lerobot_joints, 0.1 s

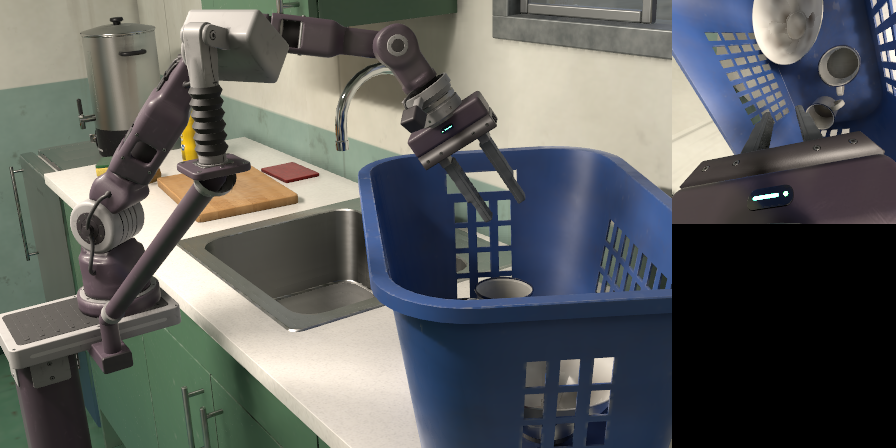R joints 54 34 27 70 -24 48 -72, 538 -412 419, 41 -35 -84, -63 56 -54, 40. Camera -213 -1277 793, 47 82 -33, 86 -51 -6
{"j1.pos": 53.7, "j2.pos": 34.0, "j3.pos": 26.8, "j4.pos": 69.8, "j5.pos": -23.7, "j6.pos": 48.1, "j7.pos": -72.4, "grip.pos": 36}

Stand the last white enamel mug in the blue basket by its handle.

{"j1.pos": 52.6, "j2.pos": 30.3, "j3.pos": 23.0, "j4.pos": 74.4, "j5.pos": -26.7, "j6.pos": 37.5, "j7.pos": -69.7, "grip.pos": 36}
